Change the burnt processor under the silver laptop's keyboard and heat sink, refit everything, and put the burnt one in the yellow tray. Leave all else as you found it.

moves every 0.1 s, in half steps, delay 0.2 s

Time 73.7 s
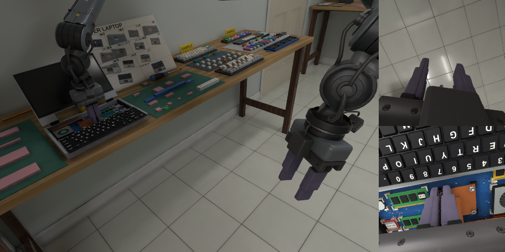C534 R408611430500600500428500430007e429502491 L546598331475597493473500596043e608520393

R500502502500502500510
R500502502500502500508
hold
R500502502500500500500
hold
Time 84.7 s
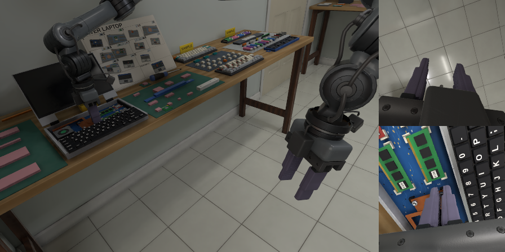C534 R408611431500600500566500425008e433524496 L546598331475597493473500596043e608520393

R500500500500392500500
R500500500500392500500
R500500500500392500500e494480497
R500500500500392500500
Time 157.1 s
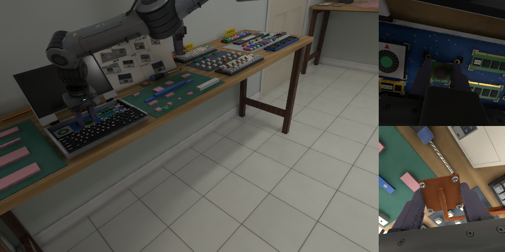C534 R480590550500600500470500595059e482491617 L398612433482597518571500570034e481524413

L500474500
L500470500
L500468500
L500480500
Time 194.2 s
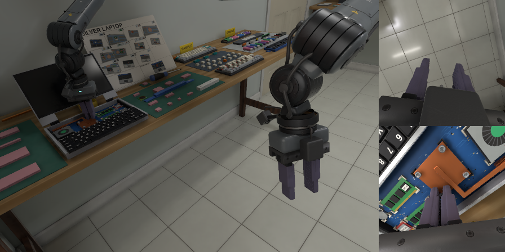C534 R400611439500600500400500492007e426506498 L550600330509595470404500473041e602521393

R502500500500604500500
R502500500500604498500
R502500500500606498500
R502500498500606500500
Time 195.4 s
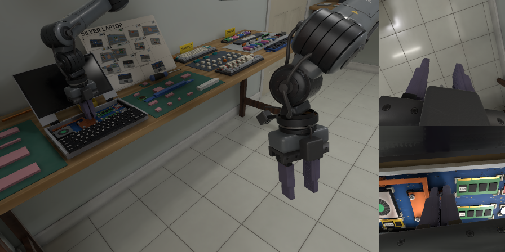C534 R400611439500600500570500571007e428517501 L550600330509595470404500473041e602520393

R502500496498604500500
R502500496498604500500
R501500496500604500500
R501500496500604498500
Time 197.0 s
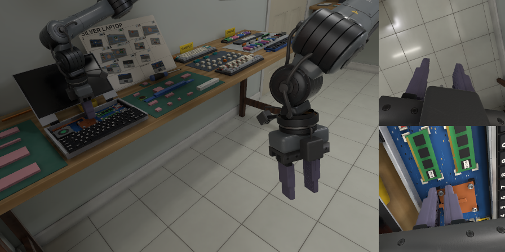C534 R400610439500600500570500428013e430523502 L550600330509595470404500473041e602521393

R500500500500392500500
R500500500500392500500
R500500500500392500500
R500500500500394500500
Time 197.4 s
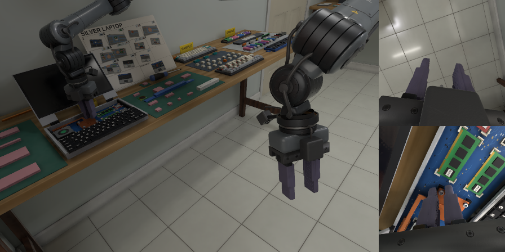C534 R400610439500600500600500502013e429520502 L550600330509595470404500473041e602521393

R500500500500394500500
R500498500500392500500
R500500500500392500500
R500500500500392500500
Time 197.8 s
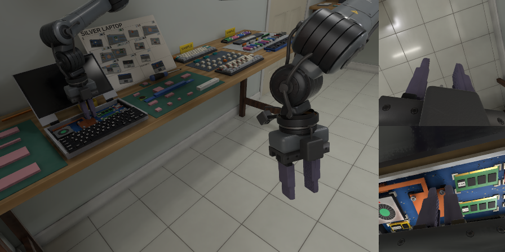C534 R400610439500600500567500575013e428517501 L550600330509595470404500473041e602521393

R500500500500392500500e496478498
R498498500500394500500
R498500500500394500500
R502500500500392500500
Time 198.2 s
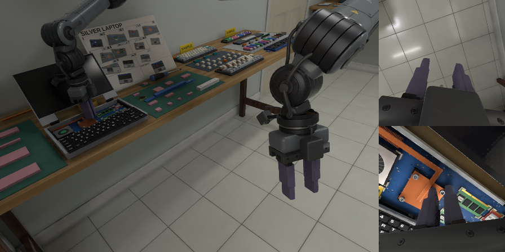C534 R400610439500600500489500599013e427513501 L550600330509595470404500473041e602520393

R502500500498392500500
R500500502500394500500
R498500500500394500500
R500500498500392500500
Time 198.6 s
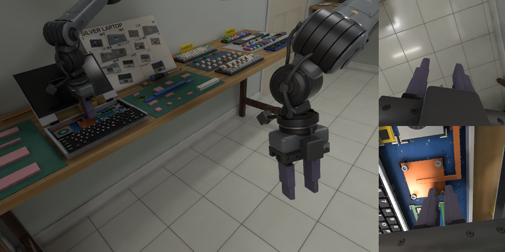C534 R400610439500600500419500559013e426509500 L550600330509595470404500473041e602520393

R500500500500392500500
R500500500500392500500
R500500500500394500500
R500500500500398500500
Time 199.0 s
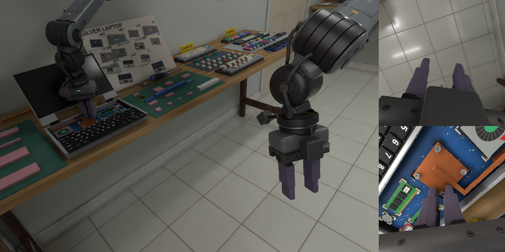C534 R400610439500600500402500481013e426505498 L550600330509595470404500473041e602520393

R500502500500422500500
R500506500500452500500
R500506500500476500500
hold
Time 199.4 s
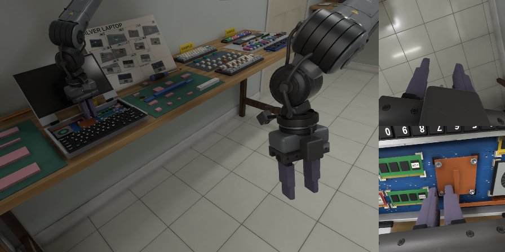C534 R400610439500600500440500420013e426502497 L550600330509595470404500473041e602520393

R500500500
R500500500500502500487
hold
hold
hold
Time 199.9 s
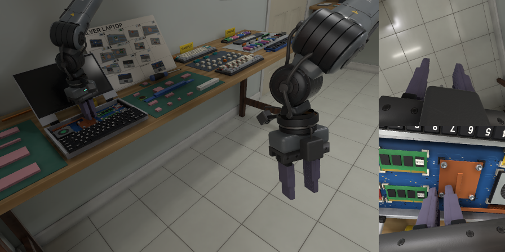C534 R400611439500600500448500414013e426502496 L550600330509595470404500473041e602520393

hold
hold
R500500500500544500500
R500500500500590500500
R500500500500604500500
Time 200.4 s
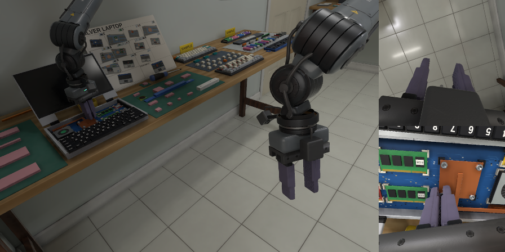C534 R400611439500600500448500414007e426502496 L550600330509595470404500473041e602520393

R500500500500604500500
R500500500500604500500
R500500500500604500500e501512506
R502500500500606500500
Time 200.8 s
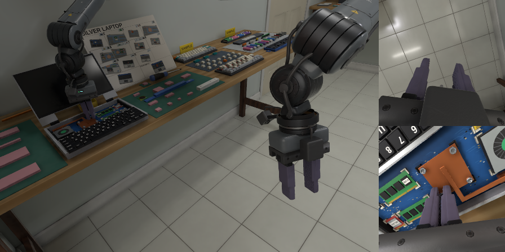C534 R400611439500600500404500472007e426506498 L550600330509595470404500473041e602520393

R502500500500606500500
R502500500500604500500
R502500500500604500500
R502500500500604500500
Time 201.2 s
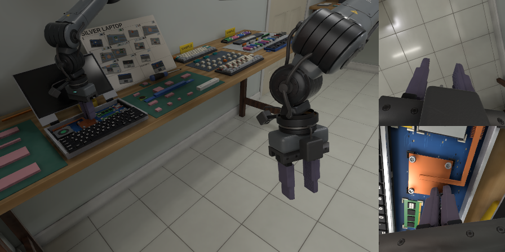C534 R400611439500600500414500551007e427509499 L550600330509595470404500473041e602520393

R502500500500604500500
R502500498500604500500
R502500498500604500500
R502500498498606500500
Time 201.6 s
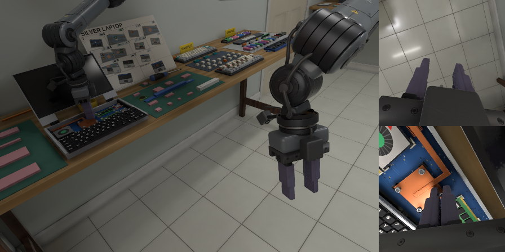C534 R400611439500600500477500597007e427513500 L550600330509595470404500473041e602520393

R502500498498606500500
R502500498498604498500
R502500496500604498500
R502500496500606500500
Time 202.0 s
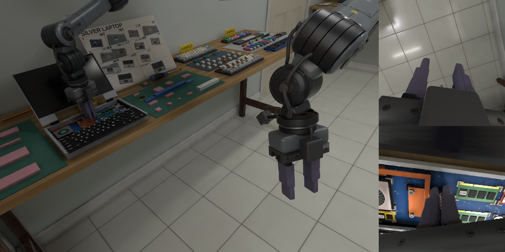C534 R400611439499600500555500584007e428517501 L550600330509595470404500473041e602520393

R502500496500608500500
R500500498498606500500e502508502
R500500500500606500500
R502500500500606500500
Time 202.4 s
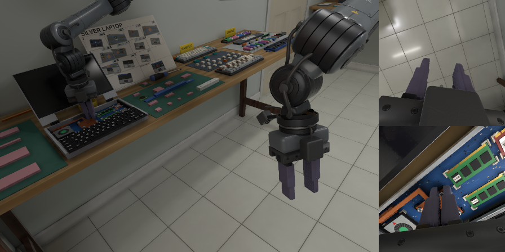C534 R400611439500600500598500518008e429520501 L550600330509595470404500473041e602520393

R502500500500606500500
R502500500500606500500
R502500498500598500510
R502500498498560500507
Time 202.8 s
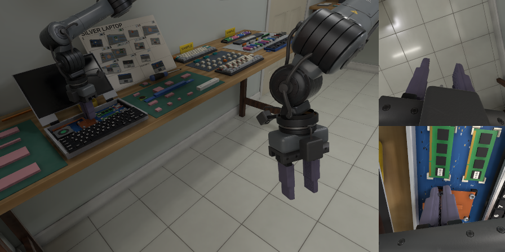C534 R400611439500600500581500441007e430523502 L550600330509595470404500473041e602520393

R502500498498522498500
hold
R500498500500496500500
R498490500500482500500
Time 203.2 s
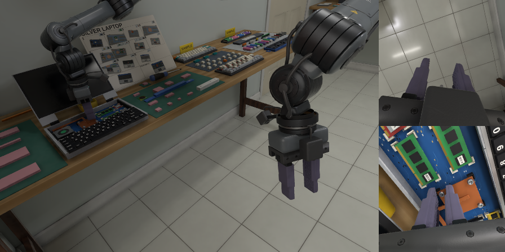C534 R400611439500600500545500411017e431524502 L550600330509595470404500473041e602520393

R498484502500472500500
R500488500500480500500
hold
R502502500500498500500
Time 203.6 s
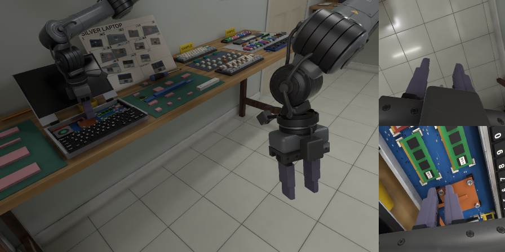C534 R400609439500600500555500417014e430523502 L550600330509595470404500473041e602520393

hold
R498500500500492500500
R498500500500456500500
R500500500500416500500
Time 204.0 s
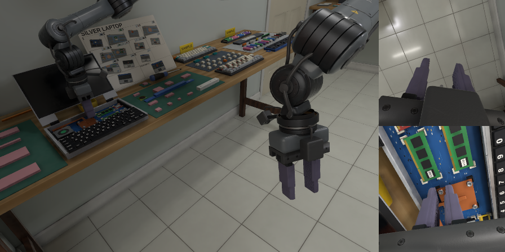C534 R400609439500600500558500419014e430523503 L550600330509595470404500473041e602520393

R500498500500400500500
R500498500500396500500
R500500500500396500500
R500500500500396500500
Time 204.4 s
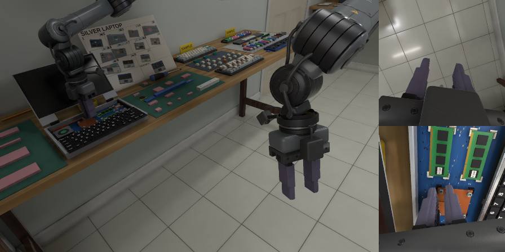C534 R400609439500600500592500460014e429521502 L550600330509595470404500473041e602520393

R500500500500396500500e494482501
R500500500500396500500
R500500500500396500500
R500500500498396500500
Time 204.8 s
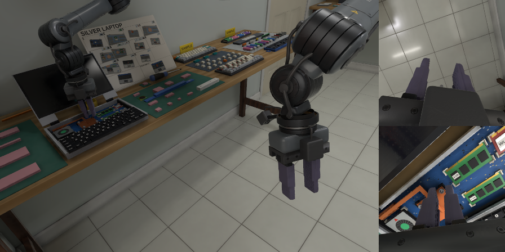C534 R400609439500600500592500538014e428518502 L550600330509595470404500473041e602520393

R500500500500396500500
R498500500500396500500
R500500498500396500500
R500498500500396500500
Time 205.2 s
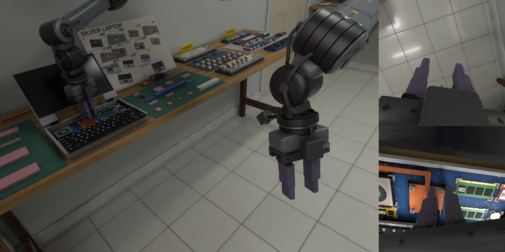C534 R400609439500600500537500593014e427515502 L550600330509595470404500473041e602520393

R500500500500396500500
R500500500500396500500
R500500500500396500500
R500500500498396500500e494476497
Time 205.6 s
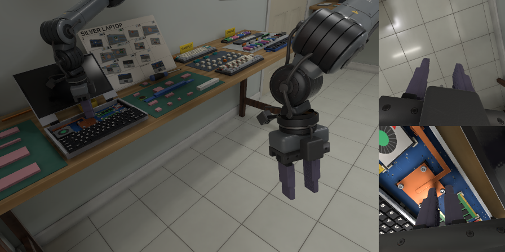C534 R400609439500600500458500591014e427512501 L550600330509595470404500473041e602520393

R500500502500396500500
R500498500500396500500
R502500498500396500500
R500500500500396500500
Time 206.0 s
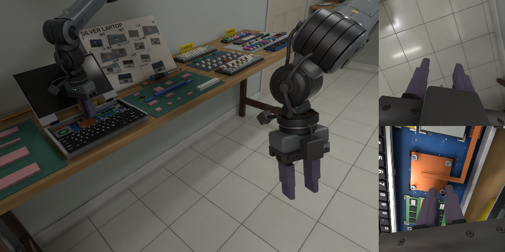C534 R400609439500600500405500533014e426508500 L550600330509595470404500473041e602520393

R498500500500396500500
R499500496500400500500
R501500478500424500500
R501498458500450500500
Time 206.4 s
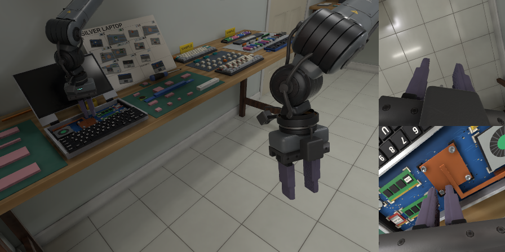C534 R400609439500600500411500455014e426504498 L550600330509595470404500473041e602520393

R501500448500460500500
R498500449500462500500
R498502455500466500500
R499500460500470500500
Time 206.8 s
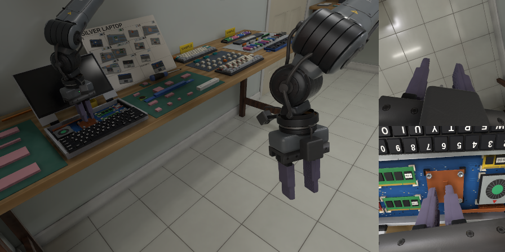C534 R400609431500600500441500419014e431503489 L550600330509595470404500473041e602520393

R500500472500478500500
R500500486500490500500
R499500496
hold
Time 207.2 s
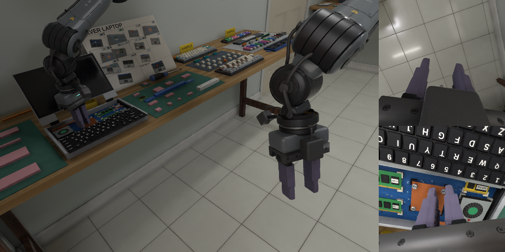C534 R400609422500600500461500408014e440507478 L550600330509595470404500473041e602520393

hold
hold
R500508500
R500516500500500500486
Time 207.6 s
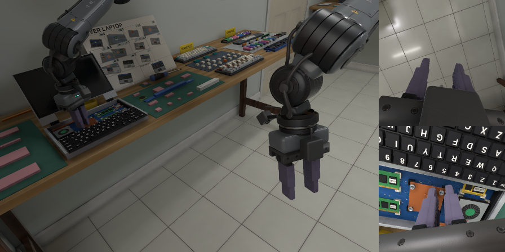C534 R400609422500600500462500407014e441507477 L550600330509595470404500473041e602520393

R502514500
hold
hold
R498498500500506500500
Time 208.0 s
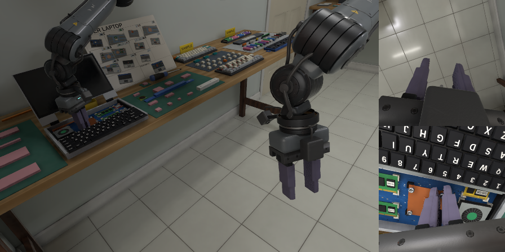C534 R400611422500600500462500408008e443510476 L550600330509595470404500473041e602520393

R498498500500546500500
R498498500500588500500
R498498500500604500500
R500498500500608500500
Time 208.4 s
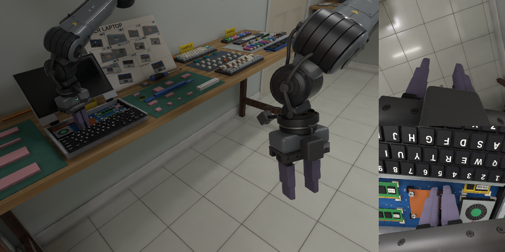C534 R400611422500600500440500420008e443511476 L550600330509595470404500473041e602520393

R500498502500608500500e513512492
R500498502500608500500e502502498
R502498502500608500500e498498500
R502498502502608500500e500498500
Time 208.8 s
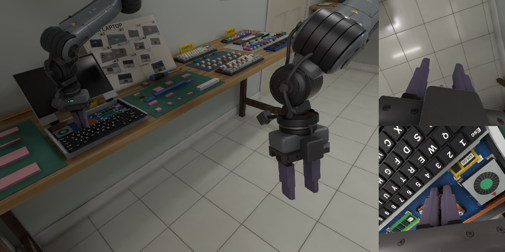C534 R400611422500600499401500490008e448515473 L550600330509595470404500473041e602520393

R502498502502608498500e498496500
R504498502500606498500e498498500
R504498502500608500500e500500500
R504498501500608498500e500498500
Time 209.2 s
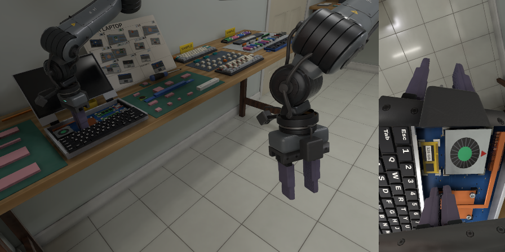C534 R399611422500600500426500567008e448515473 L550600330509595470404500473041e602521393

R504498501500608498500e500498500
R504498501500608498500e500498500
R504498499500608498500e498498500
R504498499500608498500e498498500
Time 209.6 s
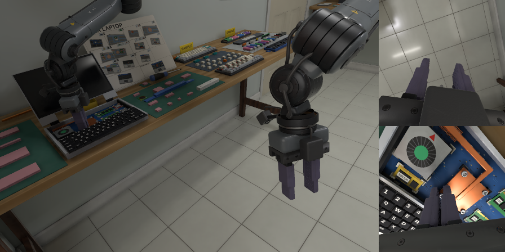C534 R399611422500600499500501600008e448515473 L550600330509595470404500473041e602520393

R504498499500608500500e500498500
R504498499500608500500e500498500
R504498497500606498500e500498500
R502498496500608498500e500498500
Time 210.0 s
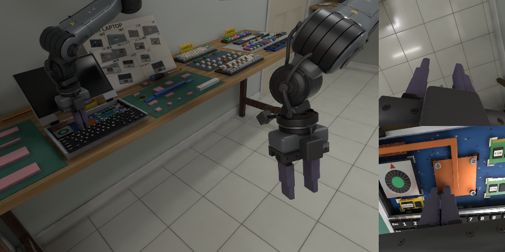C534 R399611422499600500574501567008e448515473 L550600330509595470404500473041e602520393

R502498496500608500500e500498500
R502498496500608500500e500498500
R502498496498608500500e500500500
R501498496498608500500e500500500
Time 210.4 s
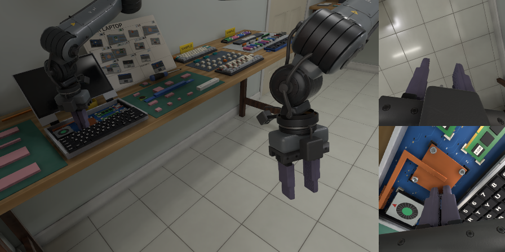C534 R400611423500600500600500490008e448515473 L550600330509595470404500473041e602521393

R501498496500608500500e498496500
R501498496500600500510e500498500
R501498496500562500507
R498498498500520500500
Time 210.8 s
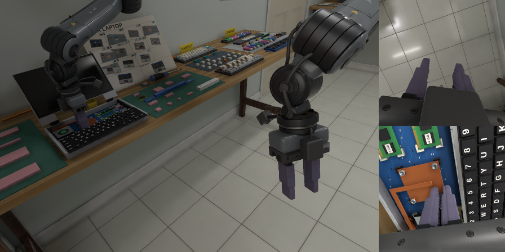C534 R400611422500600500561500420008e448515473 L550600330509595470404500473041e602520393

hold
R498502502500492500500
R500502502500454500500
R500500500500412500500e489492507
